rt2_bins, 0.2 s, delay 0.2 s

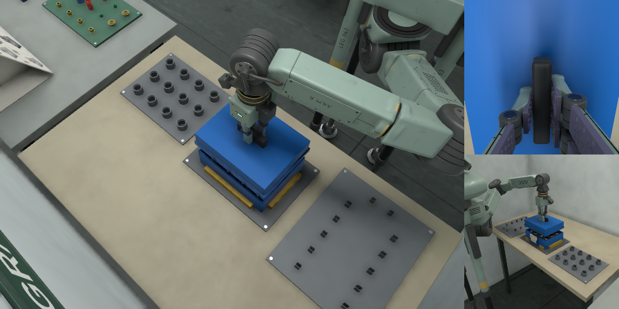R 592 -152 164, 0 0 -100, -99 13 0, 16. Base. Camera 973 79 890, -38 -29 -88, -57 82 -2

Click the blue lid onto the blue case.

0 128 128 121 128 128 128 255 128 128 128
